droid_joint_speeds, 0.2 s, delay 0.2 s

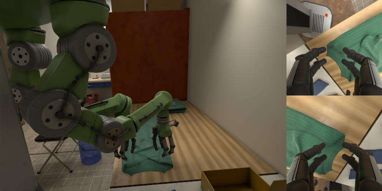R joints 6 -39 75 66 135 127 -115, 408 -231 87, 0 0 -100, -43 -90 0, 43, tips 19 -30 147, 18 29 147, -18 29 147, -18 -29 147. L joints -55 -25 59 73 51 -136 -64, 288 -93 88, 1 0 -100, 98 17 1, 42, tips 18 29 147, 18 -29 147, -18 -29 147, -18 29 147. Torso joints 772. Base. Camera -153 -552 533, 77 59 -25, 60 -80 -5

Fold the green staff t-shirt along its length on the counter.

[0.08, 0.06, -0.18, 0.02, 0.18, -0.20, 0.08, 0.66, 0.000, 0.000, 0.000, 0.000, 0.000, 0.000, 0.000, 0.000, 0.000, 0.000, 0.000, 0.000, -0.04, 0.12, -0.21, -0.02, -0.22, 0.25, -0.14, 0.67, 0.000, 0.000, 0.000, 0.000, 0.000, 0.000, 0.000, 0.000, 0.000, 0.000, 0.000, 0.000, 0.000, 0.000, 0.000, 0.00]
